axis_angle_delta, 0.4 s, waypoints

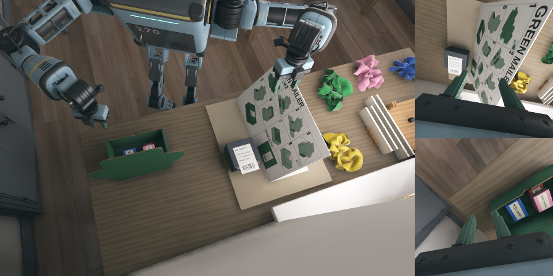R 494 -164 156, 7 -1 -100, -6 100 -2, 34. L 296 488 336, 16 7 -98, -46 89 -1, 65. Base. Camera 834 256 1095, -37 0 -93, -17 98 7

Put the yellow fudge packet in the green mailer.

right position: 0.0 0.0 0.0
left position: 0.0 0.0 0.0
base: -3.7 6.2 0.5
